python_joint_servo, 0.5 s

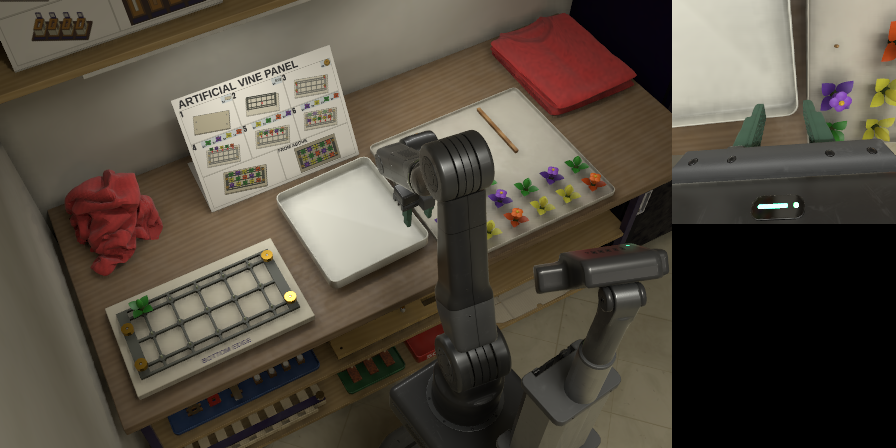R joints 13 26 100 0 54 -7, 440 -153 86, 0 1 -100, -11 -99 -1, 44. Torso joints 411. Base. Camera -438 561 1520, 53 -30 -79, -55 -84 -5
arm.servo_j([0.226, 0.446, 1.747, 0.008, 0.948, -0.120])
arm.gripper.move(0.044)
torso.move(0.411)
base.move(0.000, 0.000, 0.000)

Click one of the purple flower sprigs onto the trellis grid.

arm.servo_j([0.411, 0.487, 1.703, -0.002, 0.950, -0.299])
